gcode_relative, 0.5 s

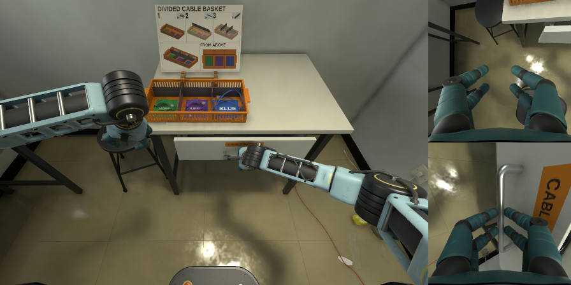R 565 -126 659, 53 0 -85, 85 0 53, 8, tips 19 -10 129, 19 14 131, -19 15 131, -19 -9 129. L 457 236 921, 29 38 -88, 11 -93 -36, 36, tips 19 26 131, 19 -26 131, -19 -26 131, -19 26 131. Base. Head 0 52. Camera 130 0 1323, 62 0 -79, 0 -100 0

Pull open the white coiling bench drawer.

T1 G91 G1 X-105.8 Y-0.4 Z0.4 A0.0 B0.0 C0.0 S0.0
T2 G91 G1 X0.0 Y0.0 Z0.0 A0.0 B0.0 C0.0 S35.9
